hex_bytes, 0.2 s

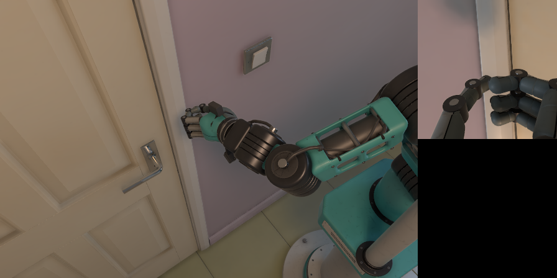R -64 682 519, -55 41 73, -80 -2 -60, 0, tips 0 -1 122, 19 9 91, 0 10 91, -19 9 91. Camera 1911, -5 84 54, 100 5 0

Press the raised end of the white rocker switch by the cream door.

7F75C97A882B82D80BFFF800800800800800800800800800800800800
